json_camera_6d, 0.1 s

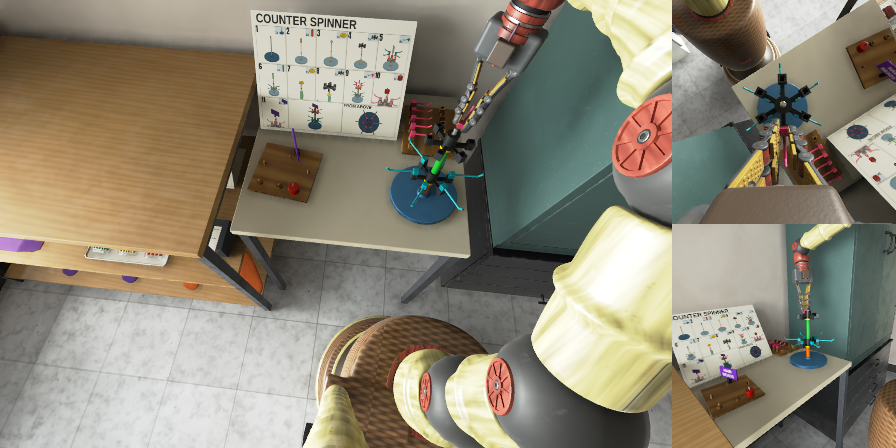R 271 -222 631, -14 55 82, -81 -55 23, 13. Base. Camera 732, 0 -42 -91
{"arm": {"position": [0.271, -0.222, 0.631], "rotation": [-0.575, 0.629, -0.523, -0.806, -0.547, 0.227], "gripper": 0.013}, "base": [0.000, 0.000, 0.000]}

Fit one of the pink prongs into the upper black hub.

{"arm": {"position": [0.270, -0.212, 0.647], "rotation": [-0.574, 0.628, -0.526, -0.807, -0.543, 0.233], "gripper": 0.000}, "base": [0.000, 0.000, 0.000]}
